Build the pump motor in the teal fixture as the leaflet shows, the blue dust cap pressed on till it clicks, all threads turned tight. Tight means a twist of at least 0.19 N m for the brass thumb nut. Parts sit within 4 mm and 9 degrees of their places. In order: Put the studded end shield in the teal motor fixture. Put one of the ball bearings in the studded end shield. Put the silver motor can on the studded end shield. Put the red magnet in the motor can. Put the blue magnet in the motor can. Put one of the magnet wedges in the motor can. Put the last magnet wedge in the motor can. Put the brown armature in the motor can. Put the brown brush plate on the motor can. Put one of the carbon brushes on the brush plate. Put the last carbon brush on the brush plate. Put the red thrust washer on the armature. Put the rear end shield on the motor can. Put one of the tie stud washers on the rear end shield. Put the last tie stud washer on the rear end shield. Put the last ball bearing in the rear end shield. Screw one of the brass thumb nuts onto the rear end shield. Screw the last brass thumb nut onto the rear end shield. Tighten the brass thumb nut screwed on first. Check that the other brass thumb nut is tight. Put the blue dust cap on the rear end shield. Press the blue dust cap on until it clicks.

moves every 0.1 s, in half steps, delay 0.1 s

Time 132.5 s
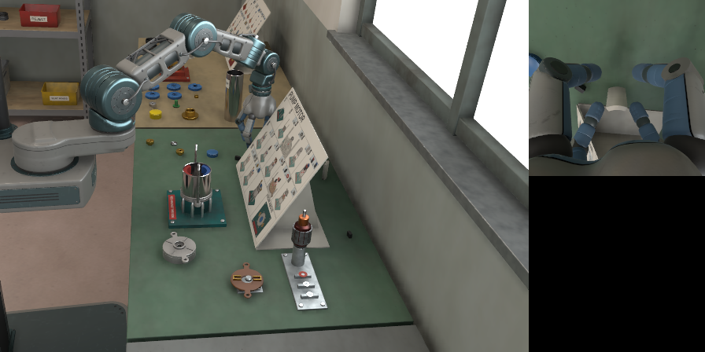C530 R510718677500600500587500452061t500460658i540500658m500540657r460500658e463623632

hold
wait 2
Rm500493501r507500501
Rm500494502r506500502
hold
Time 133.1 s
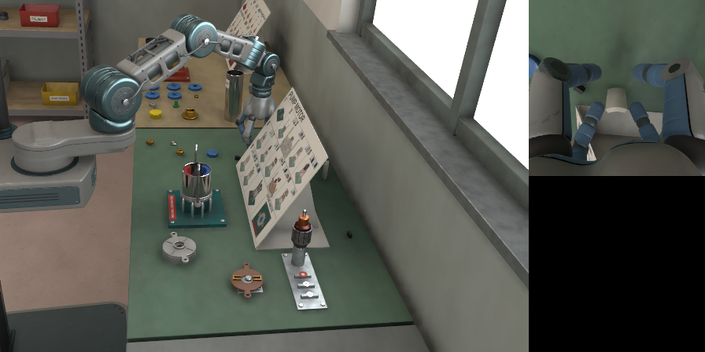C530 R511718677500600500587500452060t500460658i540500658m500539658r461500658e463623632

Rm500494501r506500501
Rm500494501r506500501
Rr506500501
Rm500494501r508500500
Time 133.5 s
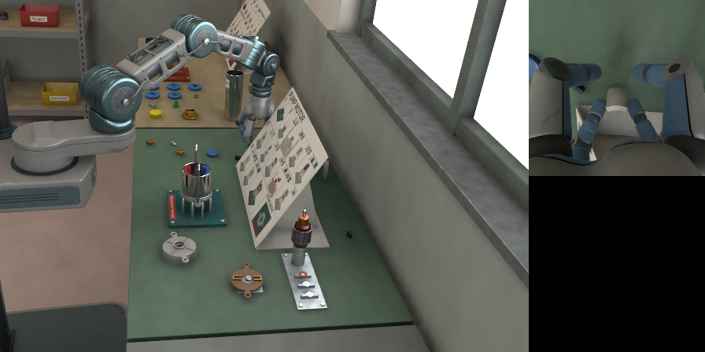C530 R511718677500600500587500452055t500460658i540500658m500534660r466500660e463623632

Rm500492500r509500499
Rm500492499r508500498
hold
hold
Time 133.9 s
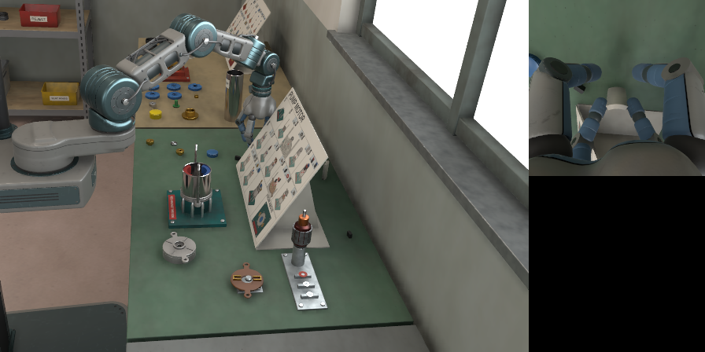C530 R511718677500600500587500452054t500460658i540500658m500533662r467500662e463623632

R498498506
R495494516
R490494531
R488496540
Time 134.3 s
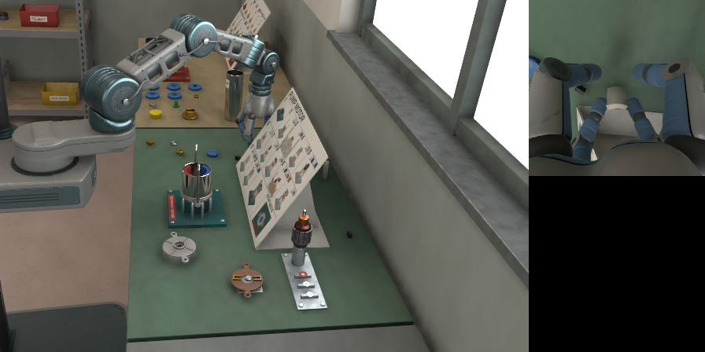C530 R510717679500600500587500452054t500460658i540500658m500533662r467500662e462623633

R489500545
R490502541
R491504526
R497508510
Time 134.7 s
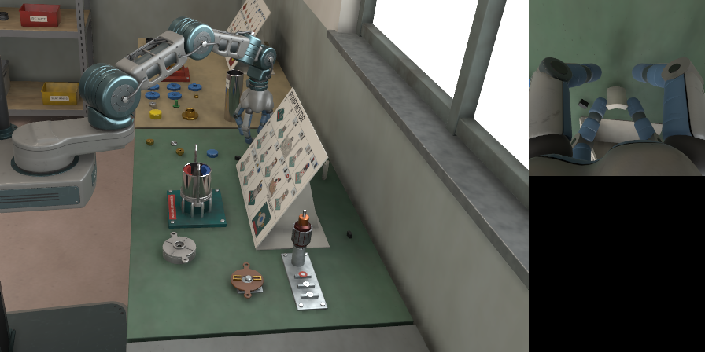C530 R508717688500600500588500452054t500460658i540500658m500533662r467500662e461628639

hold
hold
hold
Rm500494499r506500499
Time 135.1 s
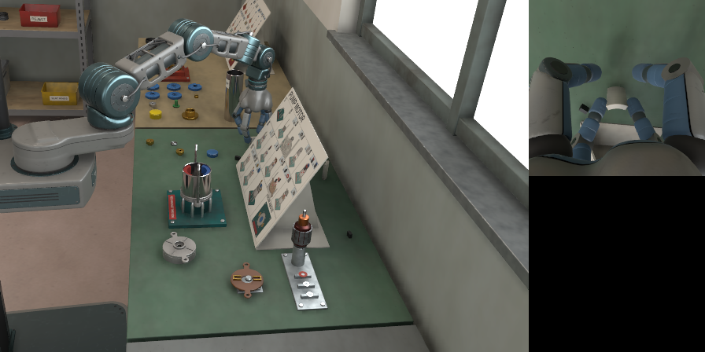C530 R507718689500600500587500452054t500460658i540500658m500533662r467500662e460629640

Rm500498500r502500500
Rt500499500i501500500m500501500r499500500
Rt500496500i504500500m500503499r497500499
Rt500494500i506500500m500505499r495500499
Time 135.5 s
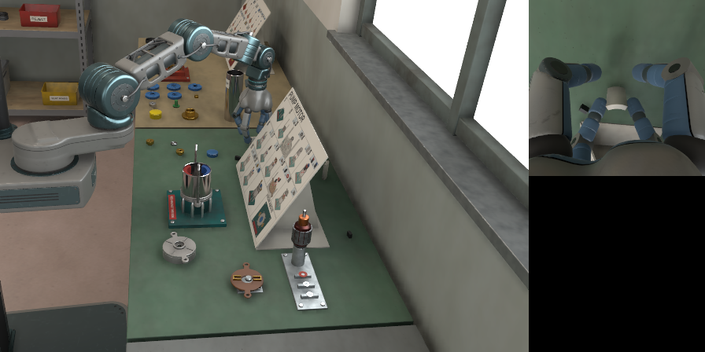C530 R507718689500600500587500452055t500460658i540500658m500533662r467500662e460629640

R500502500t500497500i503500500m500513496r487500496
Rt500503500i498500500m500509497r491500497
R500498500t500505500i496500500m500504497r497500497
R500480500m500498498r502500499
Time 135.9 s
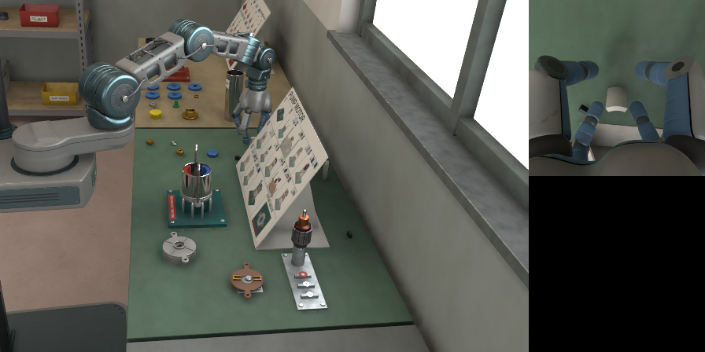C530 R507718689500600500587500452067t500455658i544500658m500541660r459500660e460629640

R500458500m500497499r503500499
R500458500m500497499r503500499
R500474500
hold
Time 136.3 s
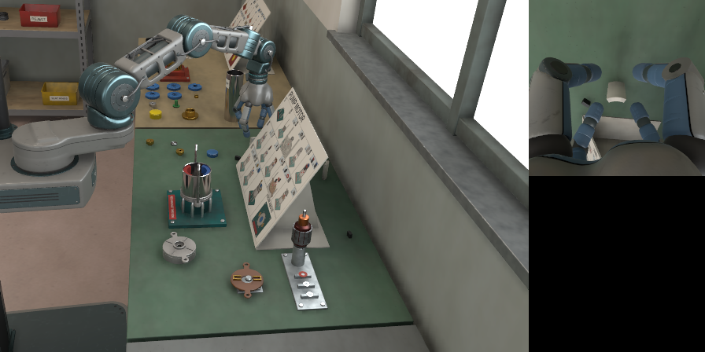C530 R508713689500600500587500452063t500460658i541500658m500542658r458500658e460626639

hold
hold
Rt500499500i502500500m500501500r498500501
Rt500488503i518500503m500512503r480500504
Rt500469505i551500499m500531505r453500501
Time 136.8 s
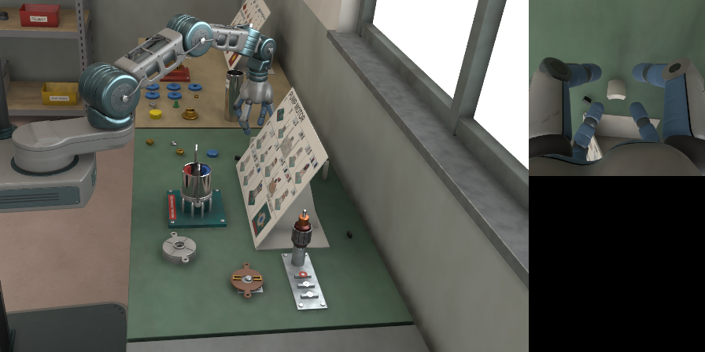C530 R508711689500600500587500452062t500460658i541500658m500540657r460500657e459625639

Rt500459502i565500491m500545502r436500491
Rt500462497i559500484m500542497r442500484
Rt500474495i536500484m500528495r457500479
Ri519500488r477500486
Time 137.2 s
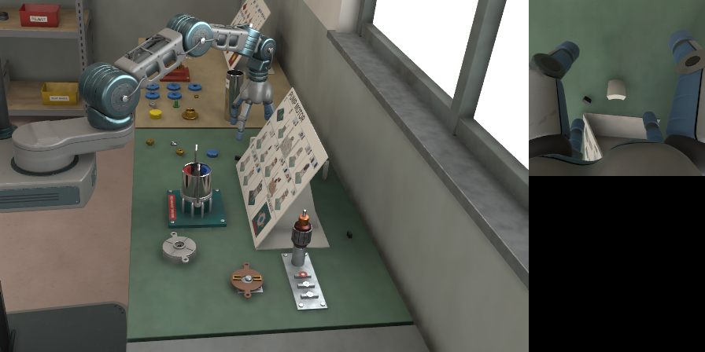C530 R507711689500600500587500452142t500420661i600500654m500580661r401500655e459626639

Ri512500490r487500490
Ri509500493
R500496497500504500500t500510500m500491500r497500497
R499490494500510500500t500512500m500488500
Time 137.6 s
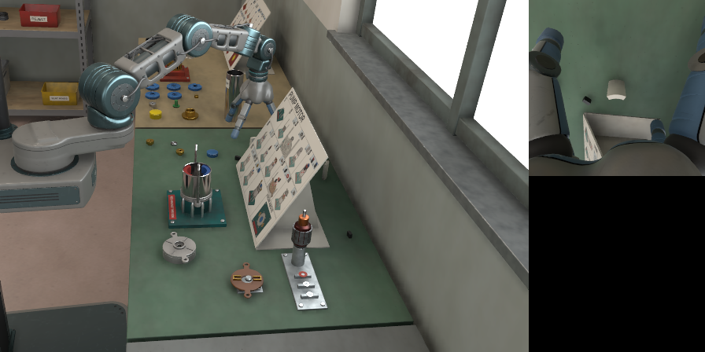C530 R507711689500600500587500452161t500406658i621500640m500593658r377500639e459626639

R498486490500518500500t500511499
R499486486500526500500t500510499m500490499
R498484483500530500500t500511500m500490500
R500484484500530500500t500512500m500489499
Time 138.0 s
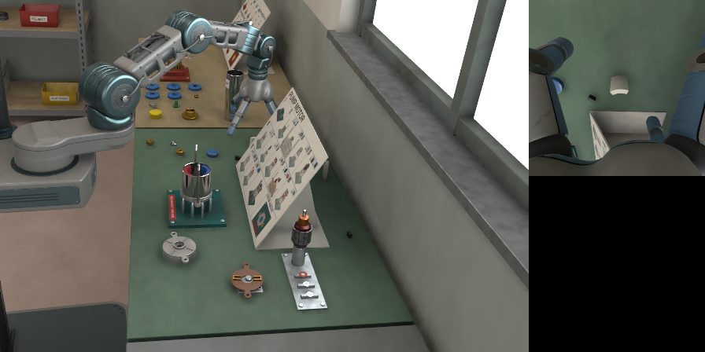C530 R507708687500600500581500441142t500420657i624500638m500581658r376500638e459622638

R499486486500528500500t500512500m500489500
R498490490499520502500t500512500m500489500
R498492493499514502500t500512500m500488500
R500494497500508500500t500512500m500489500
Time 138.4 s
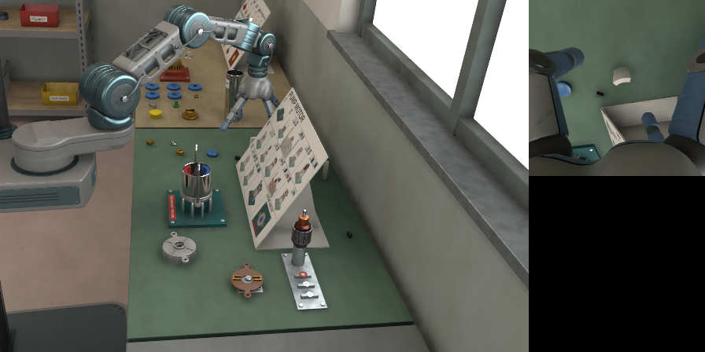C530 R507706685500600500568500427117t500433657i624500638m500569658r376500638e458619636

R501496496500506500500t500512500m500489500
R501496496500506500500t500512500m500488500
R500496497500506500500t500512500m500488500
R500496497500506500500t500512500m500488500
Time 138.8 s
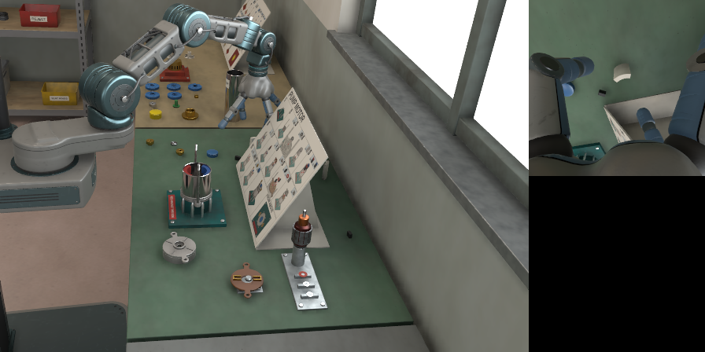C530 R507704683500600500563500422086t500450658i624500638m500555658r376500638e458618635

R500496497t500512500m500488500
R500498497500504500500t500512500m500487500
R498498496500506500500t500512500m500487500
Rt500512500m500487500
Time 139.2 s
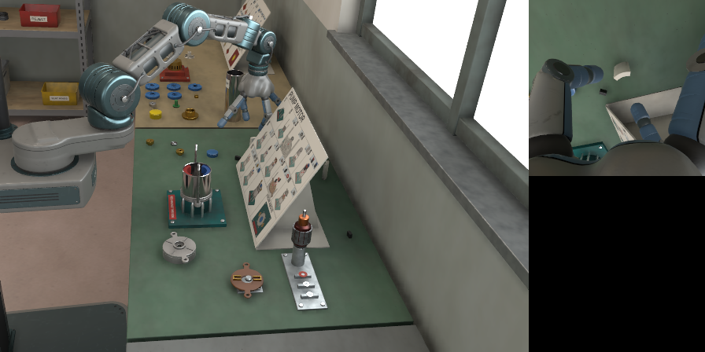C530 R507704683500600500560500420057t500465658i624500638m500541658r376500638e458617635

R500504497500504500500t500512500m500487500
R500516497500504500500t500505500m500487500
R500520497t500504500m500494500
R501512498500502500500t500502500m500494500
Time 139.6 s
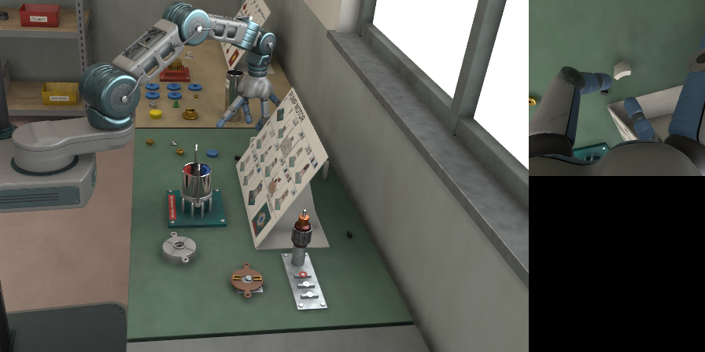C530 R507705682500600500557500418028t500478658i624500638m500526658r376500638e458617634

Rt500507498i499500501m500493497r501500500
R500500500t500501500i500500499m500497500r500500499
Ri500500499m500499500r500500499
R500506500i501500499r499500499
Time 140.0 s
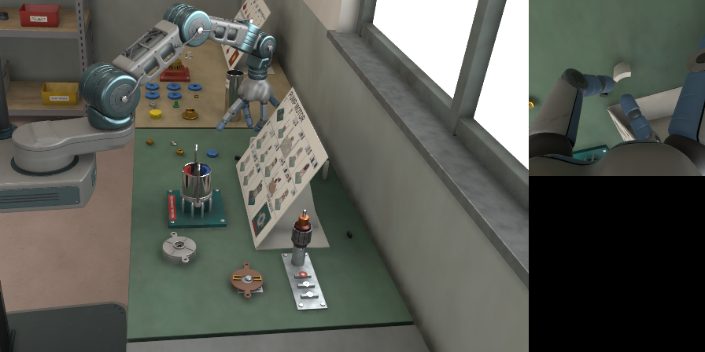C530 R507707682500600500557500418017t500483657i624500639m500519657r377500639e458617635

R500524500r501500501
R500540500r501500502
R500542500r500500501
R500534500
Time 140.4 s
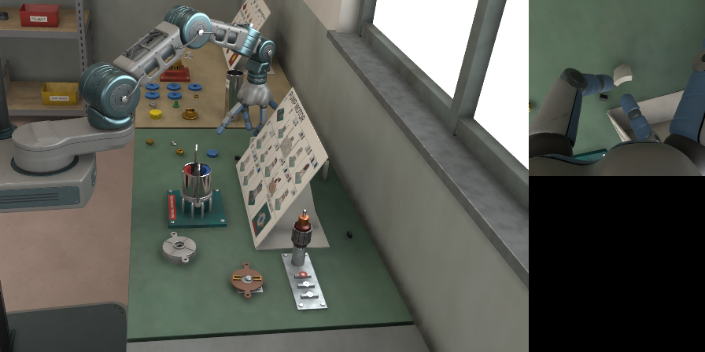C530 R507711682500600500557500418020t500481658i625500637m500519657r377500638e459619635

R500526500r499500499
R500518500
hold
hold
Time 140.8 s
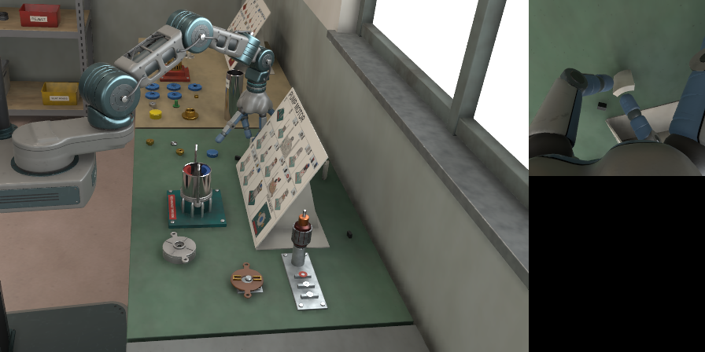C530 R507717682500600500557500418020t500481658i625500637m500519657r376500638e460622636

hold
Rt500505500m500495500
hold
Rt500506500m500495500
Rt500506500m500495500
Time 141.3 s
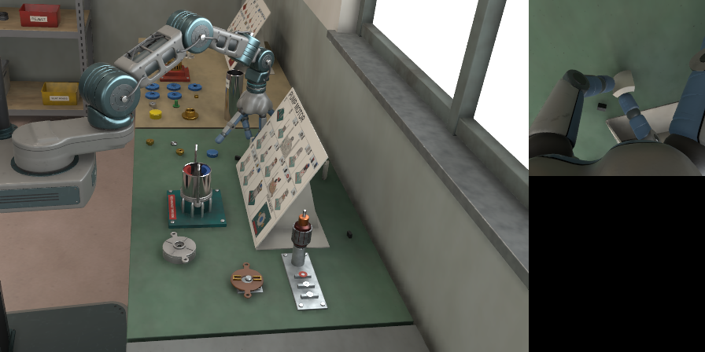C530 R507718682500600500557500418014t500484658i625500637m500516658r376500638e460622636

Rt500506500m500495500
Rt500506500m500495500
Rt500503498i499500501m500496497
Rt500508495i495500504m500486492r503500502
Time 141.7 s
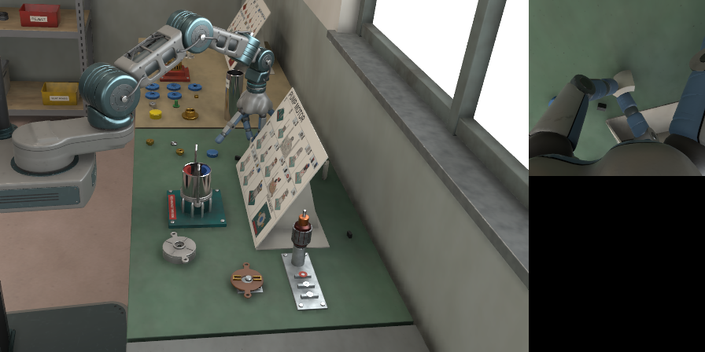C530 R507717682500600500557500418005t500489659i625500637m500513659r376500638e460622636

Rt500513490i493500506m500478485r506500505
Rt500515490m500476484r507500506
Ri493500505m500476485r507500505
Ri493500505r507500505
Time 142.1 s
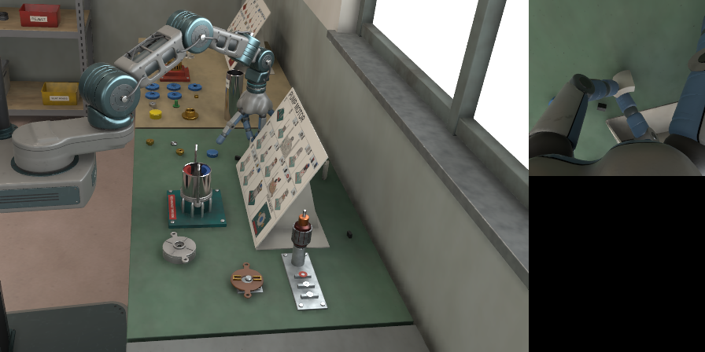C530 R507718682500600500557500418002t500490656i619500642m500512657r381500642e460622636

Ri493500505r507500505
Ri493500505r507500505
Ri493500505r507500505
R500494500t500514492i493500504r507500504
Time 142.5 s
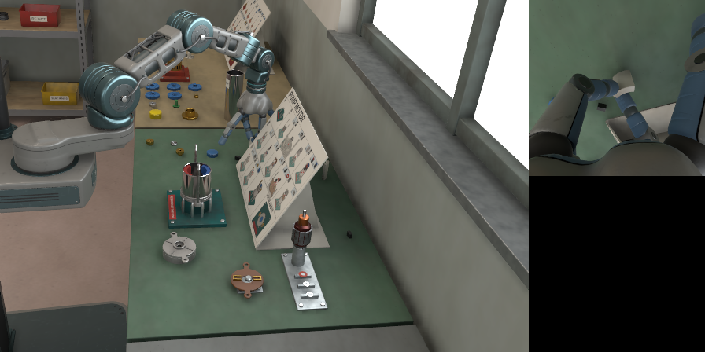C530 R507717682500600500557500418002t500490656i611500648m500511657r389500648e460622636

R500480500i493500504r507500504
R498462496i492500504r508500504
R494442492i493500504r507500504
R484434485
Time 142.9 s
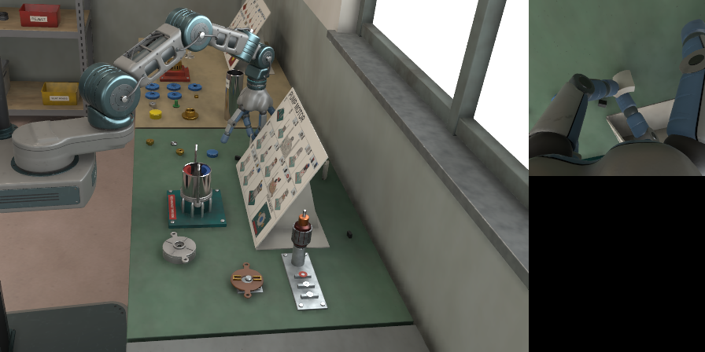C530 R507715682500600500557500418002t500490656i604500652m500511657r396500652e459620636

R472436474e478446467
R460444460e473440454
R451448440499502502500
R445452425499504502500
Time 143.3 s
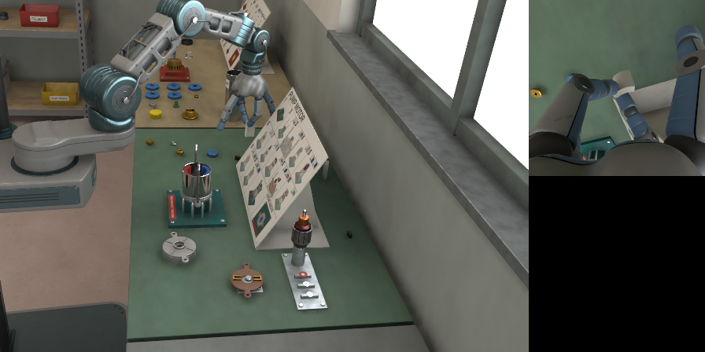C530 R501700677500600500557500418002t500490656i598500656m500511657r402500656e454608629

R447456413
R454460408499502502500
R460460403499502502500
R466462403499502502500
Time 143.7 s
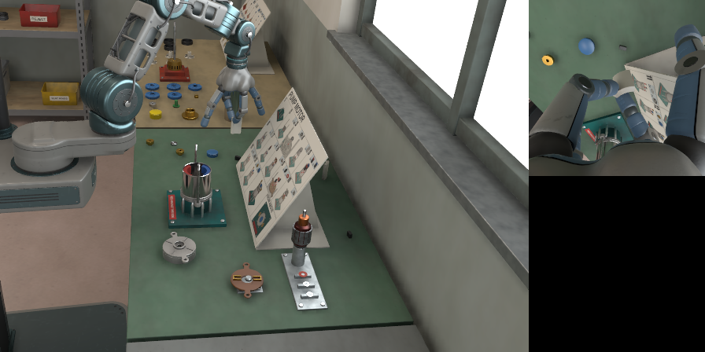C530 R490691659501600500555500416002t500490656i598500656m500511657r402500656e445594613

R468462399499504502500
R470462401
R469460402499502502500
R466460403499502502500
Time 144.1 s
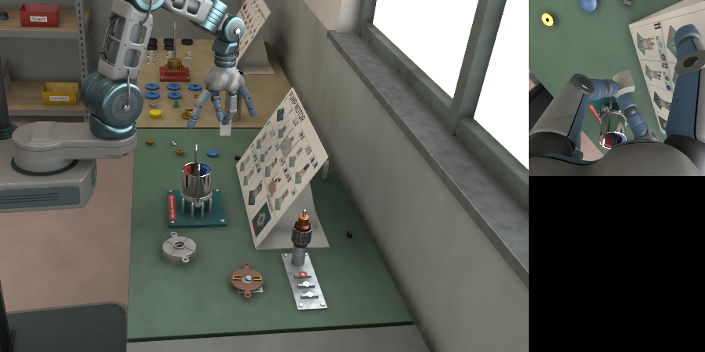C530 R483683638501600501553500415002t500490656i598500656m500511657r402500656e434586595

R465460404499504502500e446488415
R463460406
R461462406
R460472416497502503500
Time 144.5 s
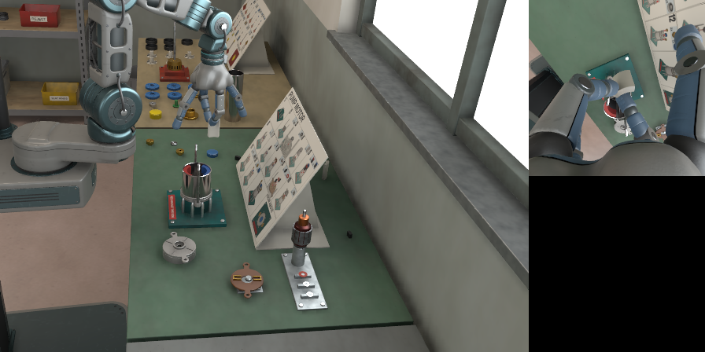C530 R476674618501600501551500414002t500490656i598500656m500511657r402500656e422583576

R466488434
R475506454
R484522469
R490536481
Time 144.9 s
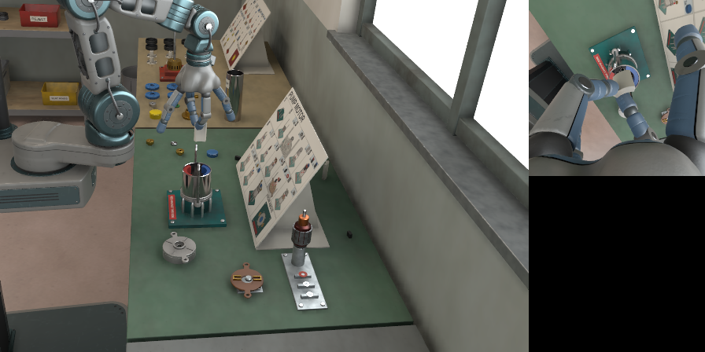C530 R469671603500600500551500414002t500490656i598500656m500511657r402500656e411584565

R495546491
R498542496
R498524499
hold
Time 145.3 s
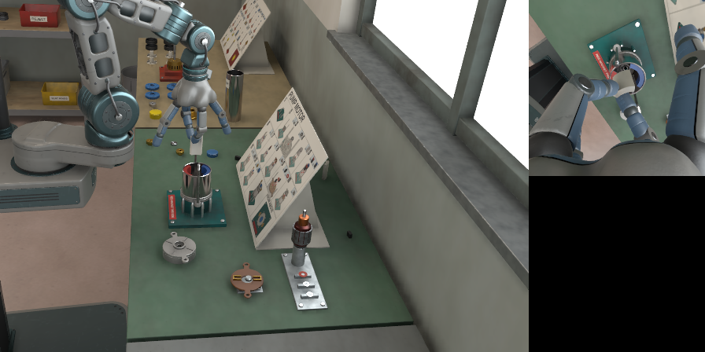C530 R467680601500600500551500414002t500490656i598500656m500511657r402500656e412584566

hold
hold
R497508500500504490500e490502481
R493516499502508481500e481506466
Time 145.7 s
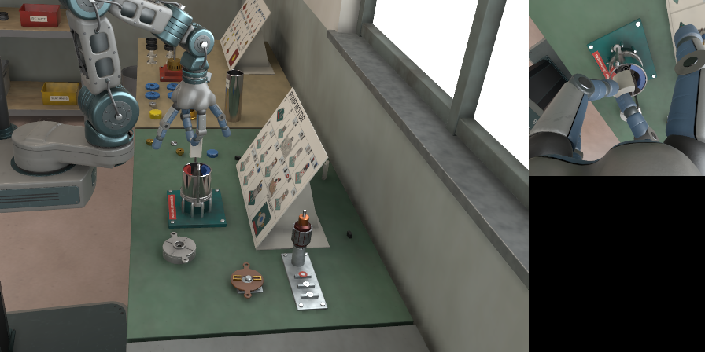C530 R467681601500600500551500414002t500490656i598500656m500511657r402500656e412584566

R490518497502510478500e484506459
R491516498501508480500e504500454
R494518501500504487500e517496467
R496520499499502494500e516496490
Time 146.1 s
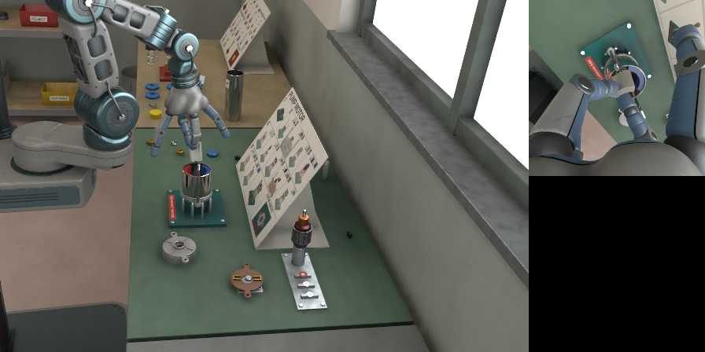C530 R466684601514599500545494411002t500490656i598500656m500511657r402500656e411585558

R499516502e512496502
R500508503e509496502
R499504502502492501500e505498494
R497502497502482501500e502498488
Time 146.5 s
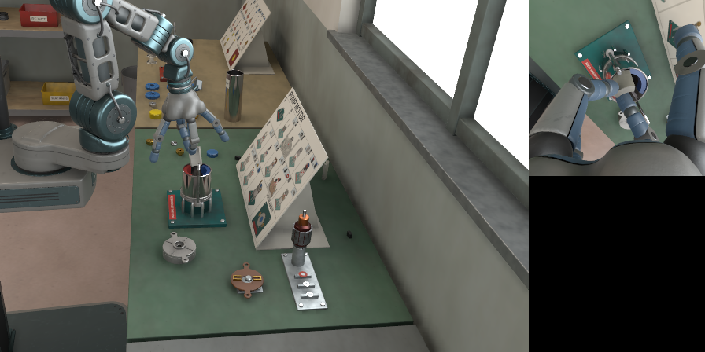C530 R465687601517599500544492410002t500490656i598500656m500511657r402500656e414584557

R500500497501484506500t500514493i499500500m500476485r501500500
R506500499497492513500
R510502503496498517500
R512502504496500517500
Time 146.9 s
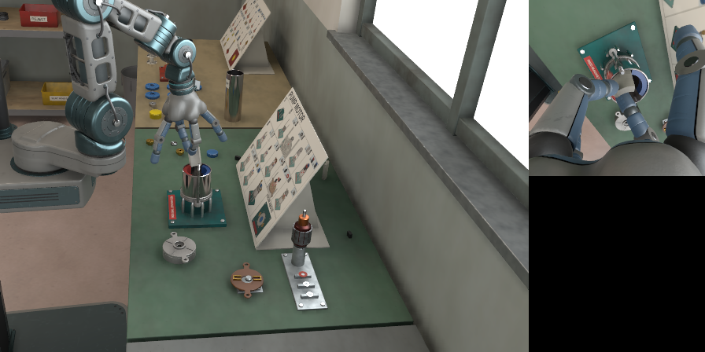C530 R465688600512599501552494415002t500490657i597500656m500511657r403500656e415583557

R507500501497500513500e527500514
hold
hold
hold
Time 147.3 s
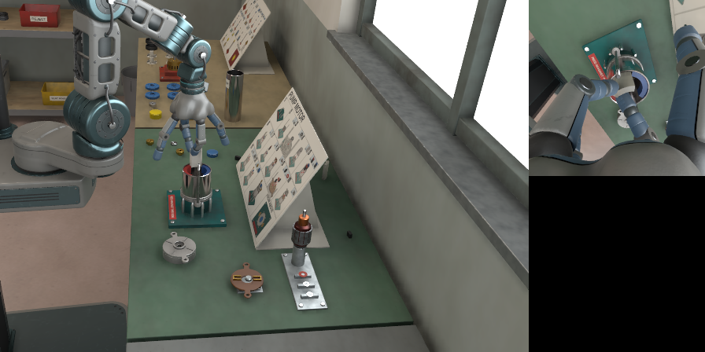C530 R467688601502600498553497415002t500490657i597500656m500511657r403500656e421583561

R502510501500504500500
R500520500500506500500
R502526501500506500500
R502524501500506500500
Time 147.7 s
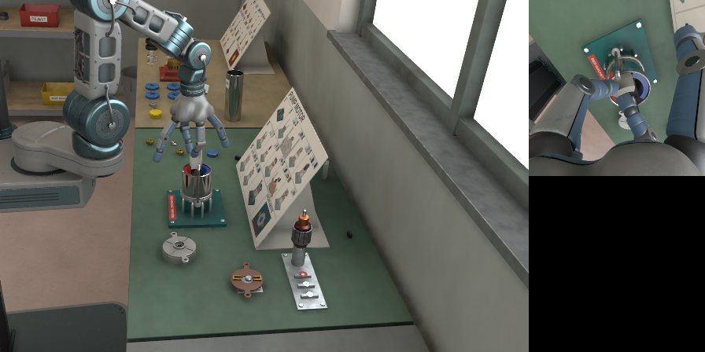C530 R467690601502600498551497414002t500490657i597500656m500511657r403500656e422583562

R500520500
R500516500
hold
hold
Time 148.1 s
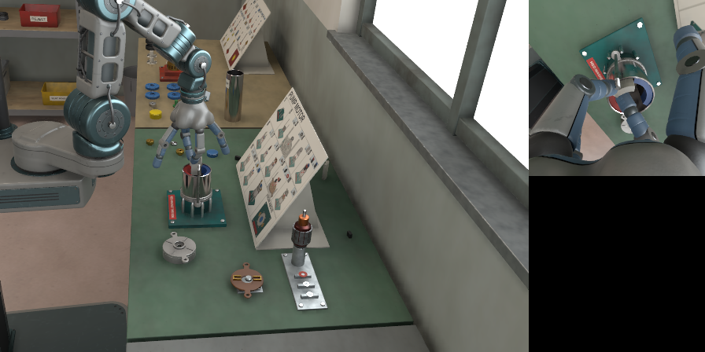C530 R467695601502600498549497413002t500490657i597500656m500511657r403500656e424584565

hold
Rt500511494m500481489
Rt500504498m500493497
Rt500499500m500501500
Rt500497500m500503500
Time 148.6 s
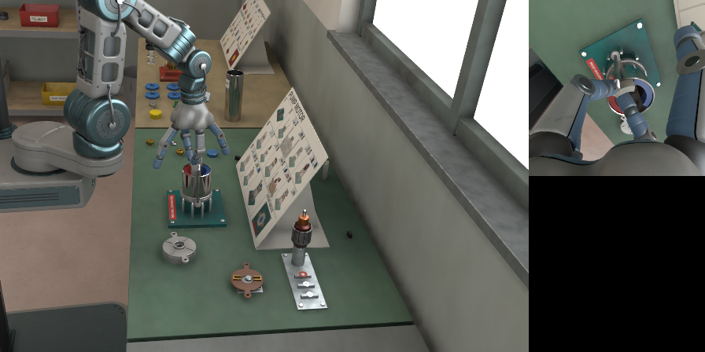C530 R467695601502600498549497413003t500490657i597500656m500512657r403500656e424584565

Rt500495499m500505499
Rt500493499i512500493m500506499r488500493
Rt500494500i515500492m500504500r485500492
Rt500497501i519500488m500501501r481500488
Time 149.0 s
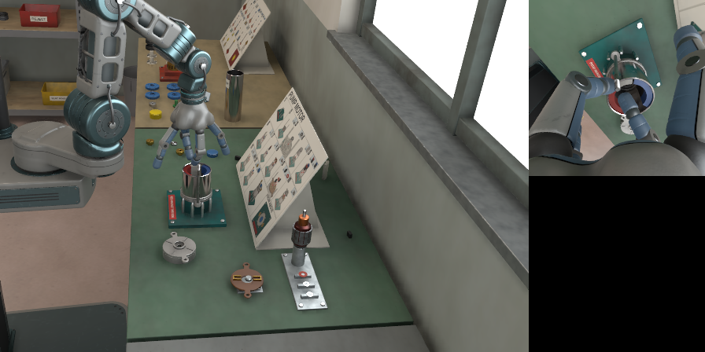C530 R467695601502600498549497413013t500485657i599500655m500517657r401500655e424584565

Ri516500489r485500489
Ri513500490r489500491
R500498500i507500494r493500495
R500486500i505500496r497500498
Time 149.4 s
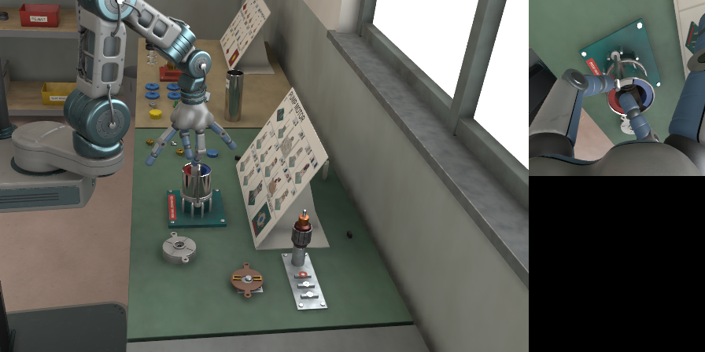C530 R467695601502600498549497413017t500482658i619500642m500518658r381500642e424584565

R500472500r498500498
R500454500r498500498
R500446500
R500464500
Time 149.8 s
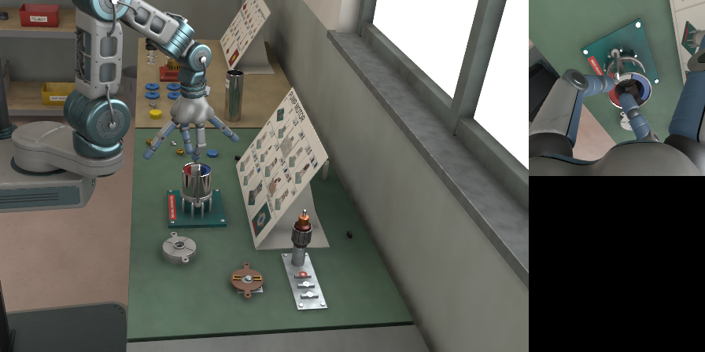C530 R467689601503600498549497413017t500482658i624500638m500518658r378500639e421583562

R500488500
hold
R500500500
Rm500501500
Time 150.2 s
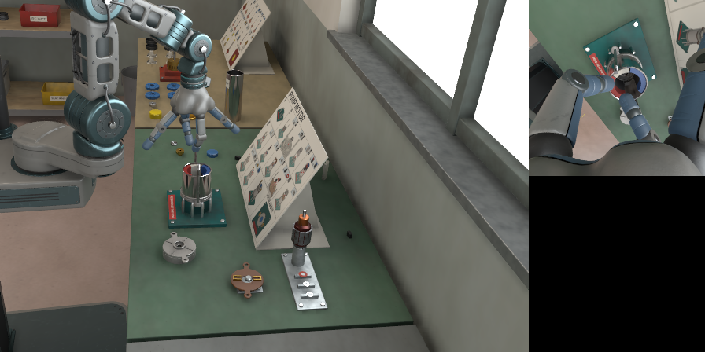C530 R467684601502600498549497413017t500482658i624500638m500518658r376500638e419583560

Rt500489504i496500504m500511504r504500504
Rt500465507i486500511m500536507r514500511
Rt500442503i476500516m500560503r524500516
Rt500439496i474500516m500564496r526500516
Rt500457493i481500511m500547493r519500511
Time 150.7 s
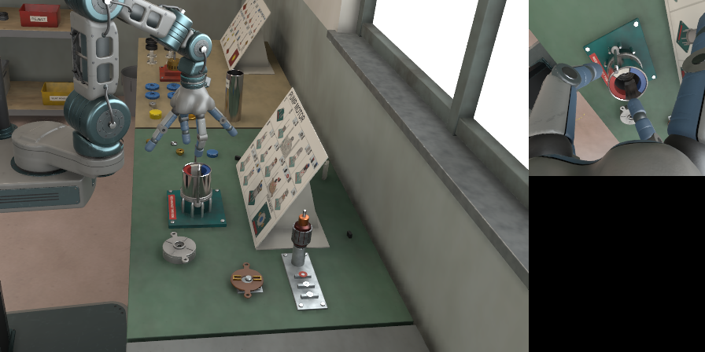C530 R467684601502600498549497413078t500450665i613500647m500547665r387500647e419583560

Ri489500505r511500505
Rm500510497
hold
R502496501t500505500i494500500m500495499r506500500
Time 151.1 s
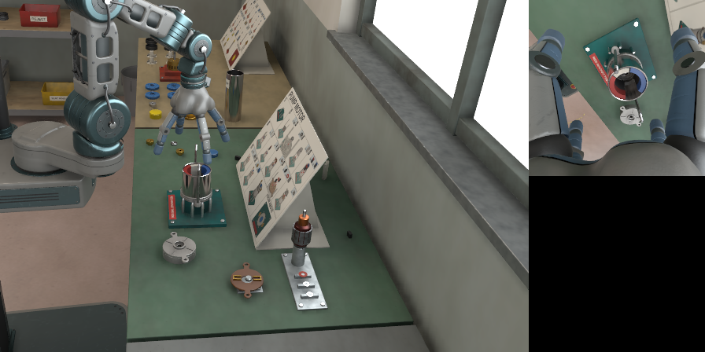C530 R467684601502600498549497413161t500407658i594500657m500593658r406500657e419583560

R509482505502498501500t500512500i488500500m500488500r512500500
R521466509503496505500i488500500r512500500
R534462515502496504500t500510500i489500500m500490500r511500500
R543468520502496501500t500511500i489500500m500490500r511500500
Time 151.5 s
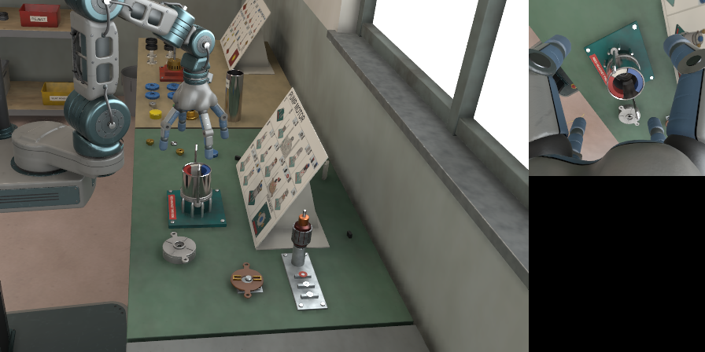C530 R469681602501600500550499413147t500417658i584500658m500584658r417500658e419583560

R530480514500496500500t500511500i489500500m500490500r511500500
R512492504t500510500i489500500m500490500r511500500
Rt500510500i489500500m500490500r511500500
Rt500510500i489500500m500490500r511500500
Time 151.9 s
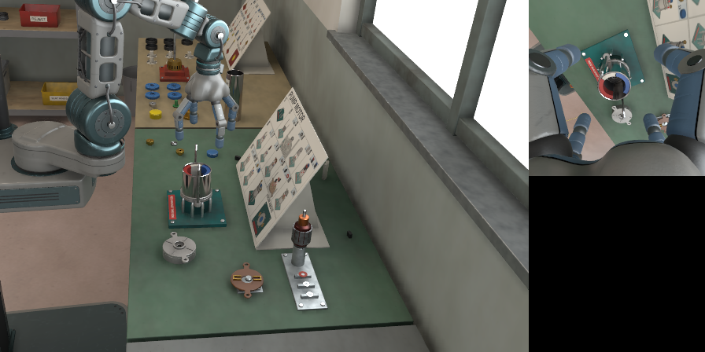C530 R475676605500600500552500415124t500430658i571500658m500573658r429500658e423583563

Rt500510500i489500500m500490500r511500500
Rt500511500i489500500m500490500r511500500
Rt500511500i489500500m500490500r511500500 B503500500
Rt500512499i488500499m500489499r512500499 B513500500
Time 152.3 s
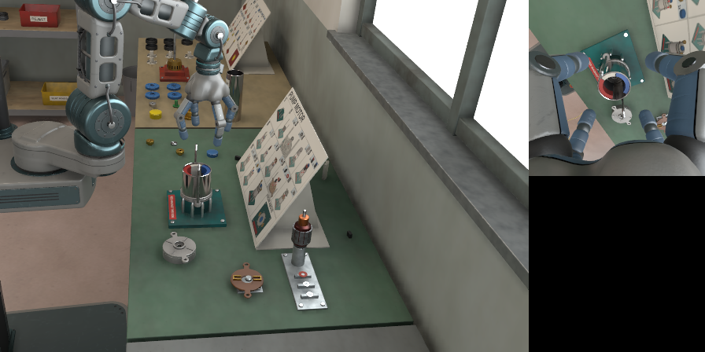C530 R475676605500600500552500415100t500442658i559500658m500561658r441500658e423583563

Rt500512499i488500499m500489499r512500499 B529500500
Rt500513500i488500500m500488500r512500500 B542500500
Rt500512500i488500500m500488500r512500500 B547500500
Rt500512500i488500500m500488500r511500500 B544500500
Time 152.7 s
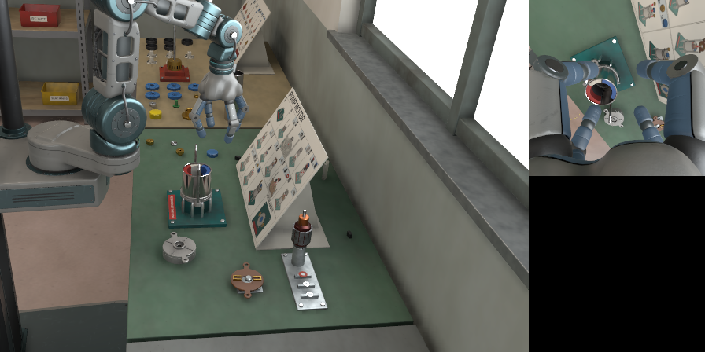C530 R486676607501600500552500415073t500457657i545500657m500549658r455500657e434583566

Rt500512500i488500500m500487500r512500500 B534500500
Rt500512500i488500500m500487500r512500500 B518500500
R496498499t500512500i488500500m500487500r512500500
Rt500505500i488500500m500487500r512500500
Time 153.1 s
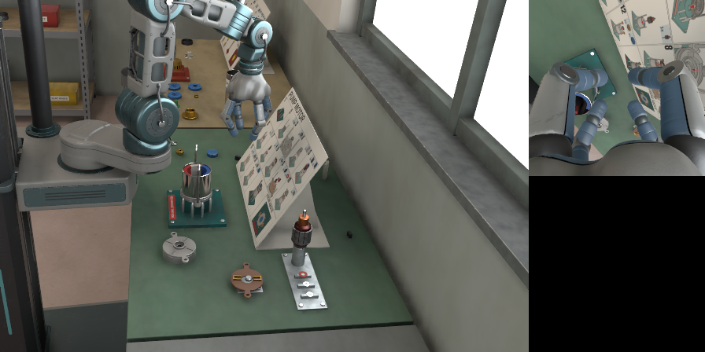C530 R501676611500600500552500415043t500472658i531500658m500534658r468500657e448583570

Rt500505500i495500500m500488500r507500500
Rt500503500i495500500m500494500r505500500
Rt500502499i498500499m500498499r501500499
Rt500508496i486500494m500488494r513500494
